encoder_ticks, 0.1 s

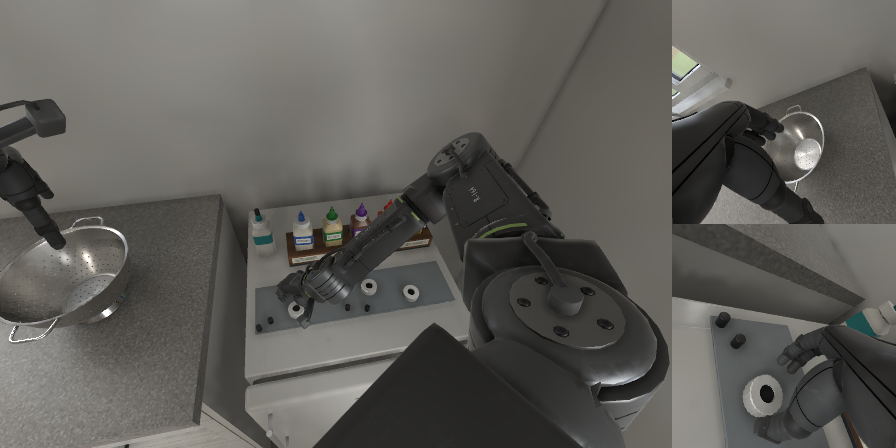R joints 74 55 -124 113 7 -43 94, 434 -213 41, 0 0 -100, 97 23 0, 55, tips 12 5 104, 20 73 106, 5 73 106, -8 34 55, -18 32 50. L joints 135 23 -116 107 -89 66 -98, 510 32 447, 0 0 -100, -100 0 0, 81, tips 13 10 103, 18 -89 104, 3 -90 105, -11 -90 102, -24 -88 86. Torso joints 870. Base. Head -42 47. Camera 114 -54 690, 51 -45 -73, -67 -75 0
2885,2679,632,3338,2125,1556,3116,55,12,5,104,20,73,106,5,73,106,-8,34,55,-18,32,50,3583,2308,732,3260,1033,2803,932,81,13,10,103,18,-89,104,3,-90,105,-11,-90,102,-24,-88,86,870,0,0,2048,1574,2582

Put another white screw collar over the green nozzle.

2858,2666,640,3310,2104,1566,3131,46,12,10,104,20,69,106,5,68,106,-8,34,55,-18,33,50,3583,2308,732,3260,1033,2803,932,81,13,10,103,18,-89,104,3,-90,105,-11,-90,102,-24,-88,86,870,0,0,2048,1575,2581
